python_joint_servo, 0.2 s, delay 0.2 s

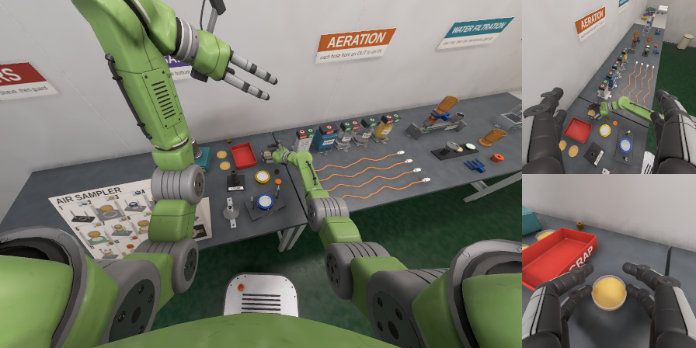R joints -3 26 24 27 76 -47 23, 752 -11 29, 63 62 -47, 70 -71 0, 40, tips 18 -29 146, 18 27 146, -18 33 146, -18 -33 146. L joints 1 25 68 75 118 -161 151, 547 44 530, 51 -64 -57, -78 -63 0, 126, tips 18 74 147, 18 -74 147, -18 -74 147, -18 74 147. Torso joints 704. Base. Camera 107 2 740, 57 2 -82, 3 -100 0
right.servo_j([-0.060, 0.453, 0.411, 0.463, 1.324, -0.826, 0.406])
right.gripper.move(0.040)
right.move_thumb(0.018, -0.029, 0.146)
right.move_index(0.018, 0.027, 0.146)
right.move_middle(-0.018, 0.033, 0.146)
right.move_ring(-0.018, -0.033, 0.146)
left.servo_j([0.020, 0.441, 1.184, 1.314, 2.065, -2.806, 2.635])
left.gripper.move(0.126)
left.move_thumb(0.018, 0.074, 0.147)
left.move_index(0.018, -0.074, 0.147)
left.move_middle(-0.018, -0.074, 0.147)
left.move_ring(-0.018, 0.074, 0.147)
torso.move(0.704)
base.move(0.000, 0.000, 0.000)

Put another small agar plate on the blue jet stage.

right.servo_j([-0.047, 0.359, 0.593, 0.506, 1.277, -0.983, 0.563])
right.move_middle(-0.018, 0.027, 0.145)
right.move_ring(-0.018, -0.027, 0.145)
left.servo_j([0.020, 0.441, 1.185, 1.314, 2.065, -2.806, 2.636])
